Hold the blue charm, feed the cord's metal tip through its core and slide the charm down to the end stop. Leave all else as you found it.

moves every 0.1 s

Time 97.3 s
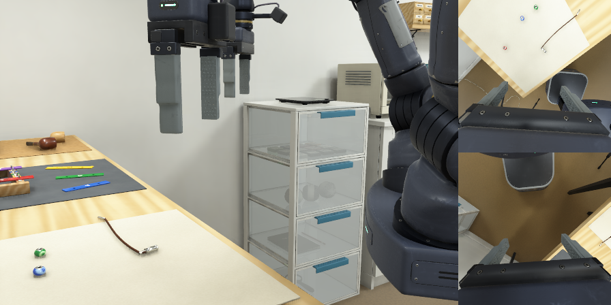C511 R504512476500600500472500404110e575447508 L489513367500600500527500596110e567446377

R501499501 L501499501500500500460
L499499501500499500460
L496499500500497500460
L485502500500490500460
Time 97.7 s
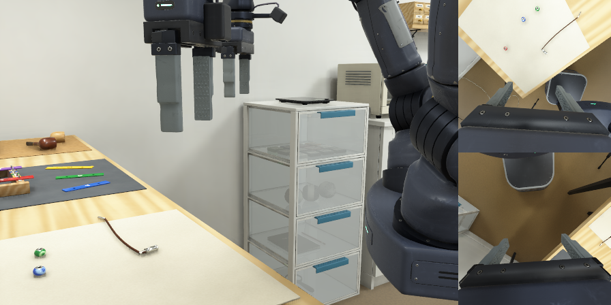C511 R504512476500600500472500404110e575447508 L488513367500600500523500597083e566446377

L471506500500482500460
L459515499500475500460
L452525498500470501462
L447535498500467501500
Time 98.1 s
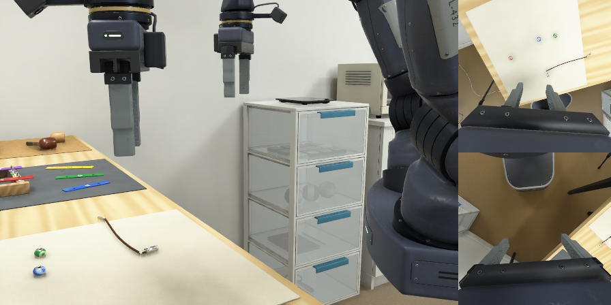C511 R504512476500600500472500404110e575447508 L469522366500600500484500599040e548452378

L447540498499467500500
L449543499499469500500
L454542499500472501500
L467534498500479502500
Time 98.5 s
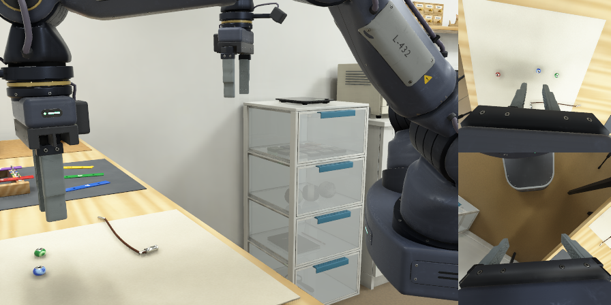C511 R504512476500600500472500404110e576447508 L448540366501600500444500583032e526468380

L481526499500488501500
L492515500499494501500
L498506500
hold
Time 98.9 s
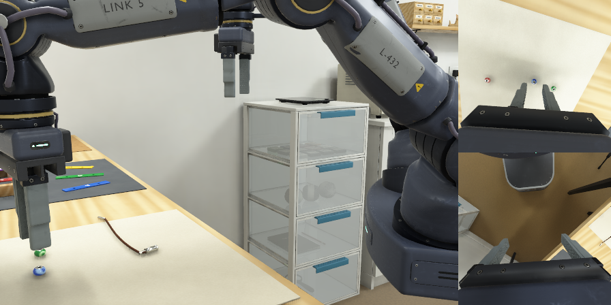C511 R504512476500600500472500404110e576447508 L444546365500600500437500578032e520474381

hold
hold
hold
L501499501
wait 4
L502498501
hold
L502498501
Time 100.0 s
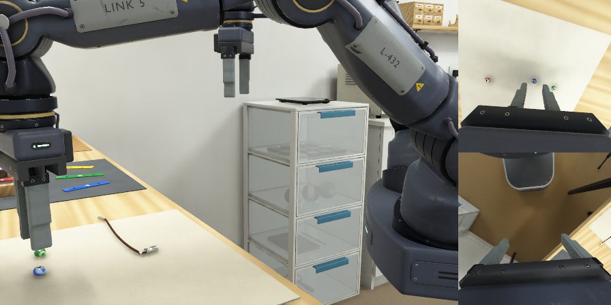C511 R504512476500600500472500404110e576447508 L444546365500600500437500578032e520474381

hold
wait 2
L501500500
L501502500
L501508499
